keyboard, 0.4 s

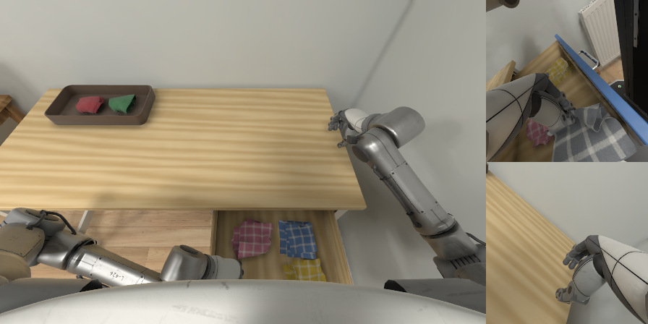R 318 531 465, -2 99 16, -14 -17 98, 51, tips 13 17 134, 25 84 135, 7 84 135, -11 84 132. L -46 750 56, -5 100 0, -100 -5 -1, 0, tips 16 -38 135, 26 -53 135, 8 -54 137, -11 -51 131. Base. Head 0 56. Camera 1522, 0 83 56, 100 0 0

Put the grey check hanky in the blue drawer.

R> x1 L> d12 f8 w1 j1
